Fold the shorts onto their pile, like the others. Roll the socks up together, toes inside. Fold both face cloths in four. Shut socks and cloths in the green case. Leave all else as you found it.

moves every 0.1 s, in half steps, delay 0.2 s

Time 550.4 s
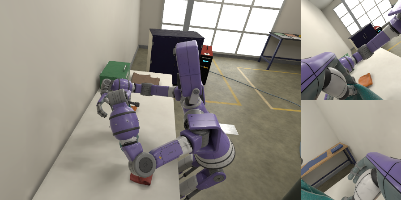C532 R454677487564546439431500427040t515519624i521574625m504575625r488575622e509668552 L483643463502594534495534406000t516459625i522450626m505451626r487454622e507656378

R515498474500476498500
R518500478500478498500
R516498480500482500500
R513500485500486500500
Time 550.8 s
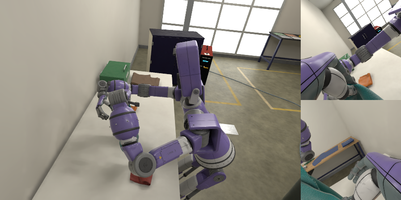C532 R457676483574546451445500417040t515519625i521574625m504575625r488575622e505665542 L483643463502594534495534406000t516459625i522450626m505451626r487454622e507656378

R508500490500490500500
R505500495
R502500498500498500500
hold
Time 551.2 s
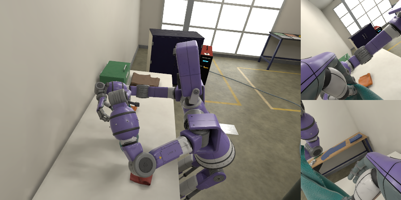C532 R460676480579545459454500411040t515519625i521574625m504575625r488575622e503664536 L483643463502594534495535406000t516459625i522450626m505451626r487454622e507656378

hold
R503504495t500504500i500498501m500498501r500497500
R509510492500498500500t500505499i500499500m500500501r500496500
R514516489500496500500t501516497i500492499m500496499e504508509
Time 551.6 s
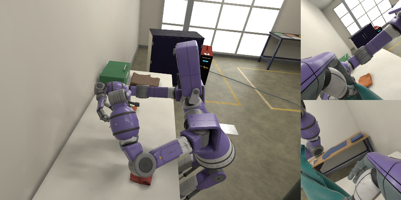C532 R460676479580545460455500411040t515519625i521574625m504575625r488575622e503664536 L483643463502594535495535406000t516459625i522450626m505451626r487454622e507656378

R517520486t500501500i500498500m500499500
R519520486500496500500t501509498i500493499m500496499
R522522487t499494501i500501500m500499500
R524518489500498500500m500499500
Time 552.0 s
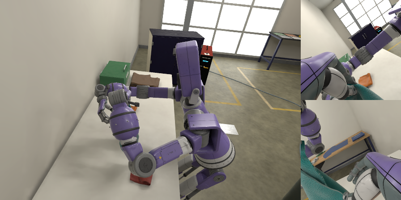C532 R462679477580545461457500410026t516530623i521569625m504572625r488571622e503666538 L483643463502594535495535406000t516459625i522450626m505451626r487454622e507656378

R525518491500498500500
R525516495
R527516494500498500500
R525512495
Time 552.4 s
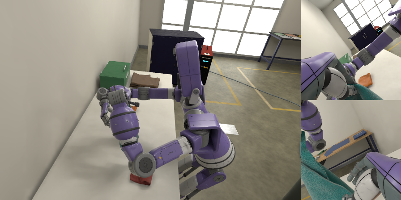C532 R467683475581545463458500409031t515525624i521570625m504571625r488571622e506670541 L483643463502594535495535406000t516459625i522450626m505451626r487454622e507656378

R523510495
R518508498
R512506499
hold
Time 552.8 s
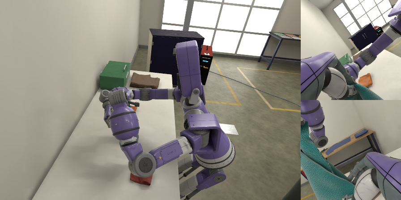C532 R473686474581546464459500409031t515524624i521570625m504571625r488571622e508674545 L483643463502594535495535406000t516459625i522450626m505451626r487454622e507656378

hold
hold
Rt500502500i500499500m500498500r500497500
R500500500500498500500t500504500i500496500m500495500r500495500
Rr500494500
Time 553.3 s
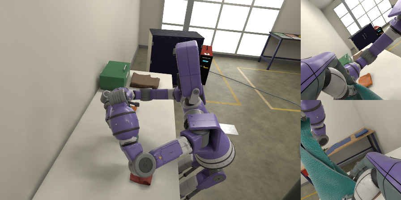C532 R474687474581545464459500409031t515524624i521570625m504571625r488571622e509675546 L483643463502594535495535406000t516459625i522450626m505451626r487454622e507656378

Rt500504500i500496500m500495500r500494500
Rt500503500i500496500m500495500r500494500
Rt500503500i500496500m500495500r500494500
Rt500503500i500496500m500495500r500494500
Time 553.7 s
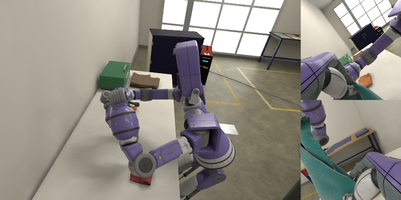C532 R474687474582545464460500408021t515529624i521565625m504565625r488563622e509675546 L483643463502594535495535406000t516459625i522450626m505451626r487454622e507656378

Rt500504500i500496500m500495500r500494500
Rt500504500i500496500m500495500r500494500
Rt500504500i500496500m500495500r500494500
Rt500504500i500496500m500495500r500494500
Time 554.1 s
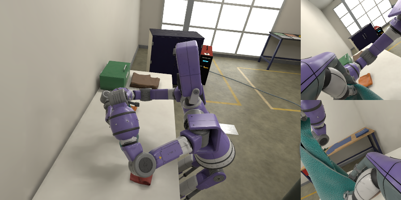C532 R474687474582546464460500408010t515533624i521559625m504557625r488555622e509675546 L483643463502594535495535406000t516459625i522450626m505451626r487454622e507656378

Rt500504500i500496500m500495500r500494499
Rt500504500i500496500m500495500
Rt500505500i500495500m500495500
Rt500506500i500494500m500494500
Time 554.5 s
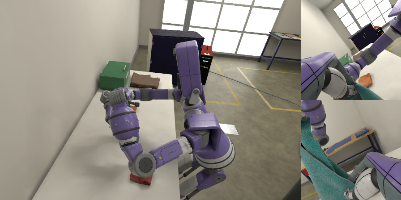C532 R474687474582546464460500408003t515536625i521556625m504552626r488548622e509675546 L483643463502594535495535406000t516459625i522450626m505451626r487454622e507656378

Ri500494499m500495499
Rm500496498
Rt501520493i499489496m501492496
Rt503533485i498482492m501489493
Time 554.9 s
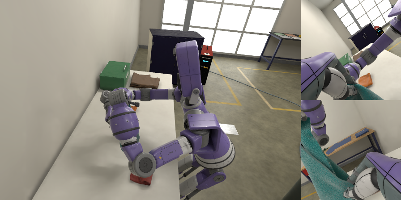C532 R474687474582546464460500408001t515536626i521553626m504550627r488547621e509675546 L483643463502594535495535406000t516459625i522450626m505451626r487454622e507656378

Rt505541478i498476488m502486492
hold
hold
Rm503489494
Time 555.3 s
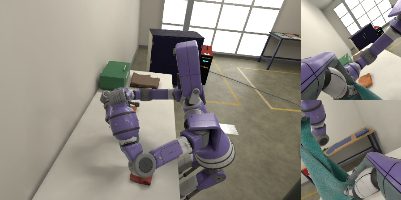C532 R474687474582545464460500408000t516539625i522552626m502547625r488547621e509675546 L483643463502594535495535406000t516459625i522450626m505451626r487454622e507656378

hold
hold
hold
hold
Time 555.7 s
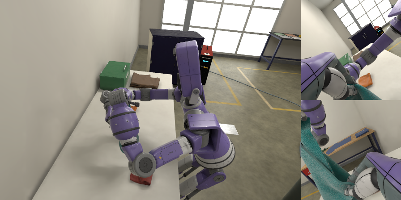C532 R474687474582545464460500408000t515540625i521552626m503547626r488547621e509675546 L483643463502594535495535406000t516459625i522450626m505451626r487454622e507656378

hold
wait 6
R498500509503504503500 L496502501498494500500
R494500520507508505500 L490504502498490498500
R490500531510512508500 L484508503498484498500
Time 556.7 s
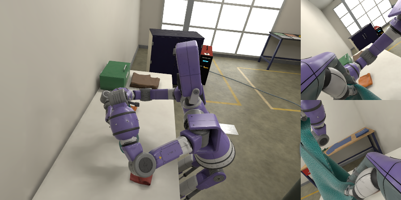C532 R474687474582546464460500408000t516540625i521552626m504547626r488547621e509675546 L483643463502594535495535406000t516459625i522450626m505451626r487454622e507656378

R487502534513514512500 L478512505497480497500
R485502536513514514500 L478512505495478497500
R486500538515514513500 L478512503495478497500
R486498538515516513500e514478538 L478512505496478499500
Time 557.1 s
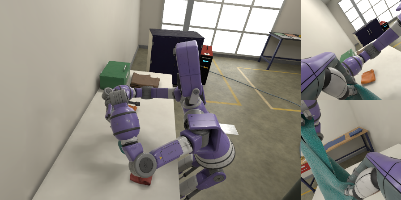C532 R472687479576552462453503412000t515540625i521552626m504548626r488547621e511674551 L480645464500594533506533406000t516459625i522450626m505451626r487454622e508656378

R485498536513516514500e516478537 L478512505498478498500
R487498535513514514500 L478512505498478498500
R487498534513514514500 L478512503497478497500
R485496536515516513500 L476512503495476497500
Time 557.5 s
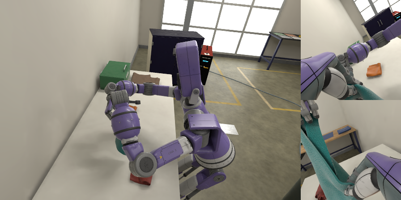C532 R469687486566563460443507418000t516540625i521552626m504548626r488547621e514670559 L475648465496595530521530407000t516459625i522450626m505451626r487454622e508655377

R487492535515516511500 L478512503495478497500
R487486534513514514500 L478510505496478499500
R487486534513514514500 L478512505496478499500
R487484534515514513500 L478512505498478498500
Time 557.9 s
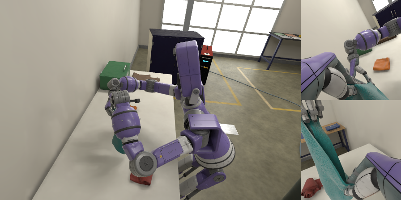C532 R465687494555573460434509426000t516540625i521552626m504548626r488547621e518666565 L470651465494596526536526411000t516459625i522450626m505451626r487454622e508654377

R486484532515516513500 L478512505497478497500
R486484530513516512500 L478512505495478497500
R485484528513516512500 L477512505496478499500e495488507
R487482525515514513500 L477512505496478499500e495488507
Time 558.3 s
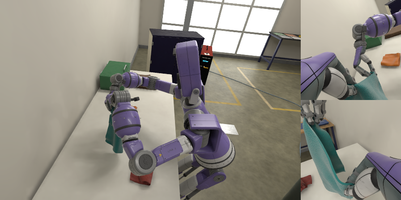C532 R462684501544582463426510434000t516540625i521552626m504548626r488547621e521662570 L466653466492597523550524417000t516459625i522450626m505451627r487454622e507653378

R487482525515514513500 L478512503496478499500
R487478523515514513500 L478514505495478497500
R485478524513516514500 L478512505497478497500m500514492
R484476522513516514500 L477512505498478498500
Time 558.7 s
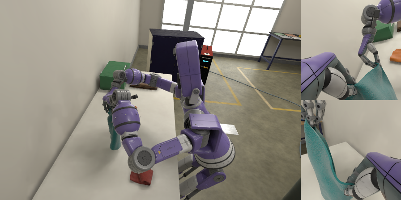C532 R459681506532589467418509443000t516540625i521552626m504548626r488547621e523658573 L461656466491598518563520425000t516459625i522450626m505450627r487454622e506651380

R486478519515514513500 L476512503496478499500
R487478517515514513500m502488493 L478512505495478497500
R487480515515516513500 L478512505495478497500
R486480513513516514500 L478514505496478499500
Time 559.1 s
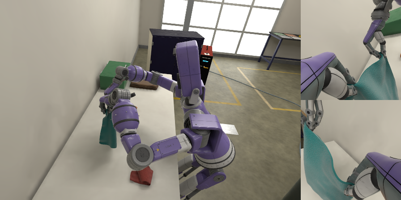C532 R455676512519595475411505454000t516540625i521552626m504548626r488547621e525654575 L455659467490599514576516437000t515459625i522450626m503451626r487454622e504649384

R486480511513514514500e503478503 L476512503496478499500
R484480512515514511500 L477512505495478497500
R484480512515516511500 L477512505495478497500
R486480509513516514500 L478514505496478499500
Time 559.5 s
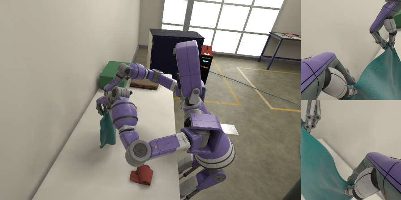C532 R452672514508598481407501464000t516540625i521552626m502547626r488547621e525651576 L451661468490599510584513448000t515459625i522450626m503451626r487454622e502649387

R485480507513514514500 L478514505498478498500
R487482505513512512500 L478510505498480498500
R488486502512512510500 L482510502498482498500
R490490502510510508500 L486508503498486498500
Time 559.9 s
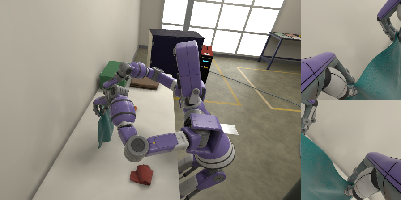C532 R448668517498600491404496474000t516540625i521552626m502547626r488547621e525647575 L447664469491599505592511461000t515459625i522450626m503451626r487454622e500648392

R494492501505506505500 L490504502498492498500
R498496500503502503500 L494502501498496500500
hold
R500500500
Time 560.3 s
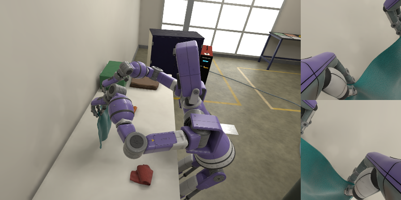C532 R446666518492600498402492480000t516540625i521553626m502547626r488547621e523646574 L444666469492600503595508471000t515459625i522450626m503451626r487454622e499647396

hold
hold
hold
hold
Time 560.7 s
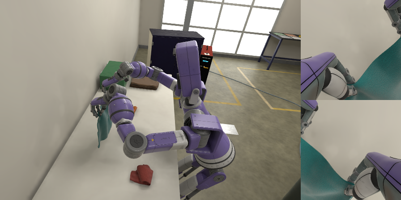C532 R446665518491600498402491480000t516540625i521553626m502547626r488547621e523646574 L443666469491600503595509471000t515459625i522450626m503451626r487454622e499647396

hold
hold
hold
hold
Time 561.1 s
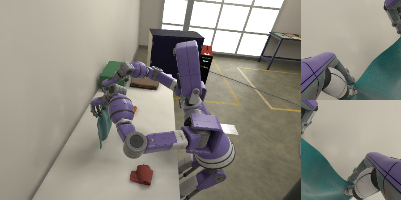C532 R446665518491600498402491480000t516540625i521553626m502547626r488547621e523646574 L443666469491600503595509471000t515459625i522450626m503451626r487454622e499647396

hold
hold
hold
hold
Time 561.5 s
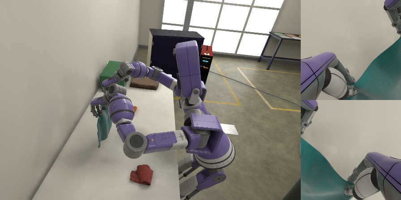C532 R446665518491600498402491480000t516540625i521553626m502547626r488547621e523646574 L443666469491600503595509471000t515459625i522450626m503451626r487454622e499647396

hold
hold
hold
hold
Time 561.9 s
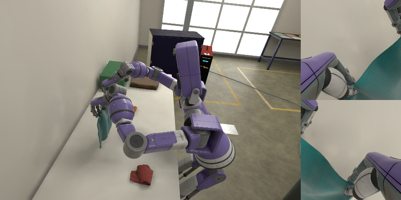C532 R446665518491600498402491480000t516540625i521553626m502547626r488547621e523646574 L443666469491600503595509471000t515459625i522450626m503451626r487454622e499647396

hold
hold
hold
R492502502500502500500 L494502501
